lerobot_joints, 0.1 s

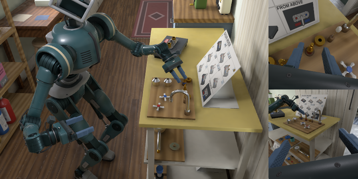R joints -14 34 51 105 124 -93 105, 333 -399 183, 52 85 -7, 84 -50 23, 110. L joints 31 36 -26 109 -142 69 13, 573 191 97, 71 -30 -64, -39 -92 -1, 42. Torso joints 339. Base. Camera 899 -1010 952, -37 71 -60, 90 44 -5
{"right_j1.pos": -13.9, "right_j2.pos": 34.3, "right_j3.pos": 51.2, "right_j4.pos": 104.5, "right_j5.pos": 124.0, "right_j6.pos": -93.2, "right_j7.pos": 104.7, "right_grip.pos": 100, "left_j1.pos": 31.1, "left_j2.pos": 35.5, "left_j3.pos": -25.9, "left_j4.pos": 109.3, "left_j5.pos": -141.9, "left_j6.pos": 68.8, "left_j7.pos": 12.6, "left_grip.pos": 38, "t1.pos": 339.3, "forward.pos": 0.0, "left.pos": 0.0, "turn_left.pos": 0.0}

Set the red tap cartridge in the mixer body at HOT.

{"right_j1.pos": -13.9, "right_j2.pos": 34.3, "right_j3.pos": 51.2, "right_j4.pos": 104.5, "right_j5.pos": 124.0, "right_j6.pos": -93.2, "right_j7.pos": 104.7, "right_grip.pos": 100, "left_j1.pos": 31.1, "left_j2.pos": 34.4, "left_j3.pos": -26.8, "left_j4.pos": 106.5, "left_j5.pos": -142.8, "left_j6.pos": 66.6, "left_j7.pos": 11.6, "left_grip.pos": 38, "t1.pos": 339.3, "forward.pos": 0.0, "left.pos": 0.0, "turn_left.pos": 0.0}
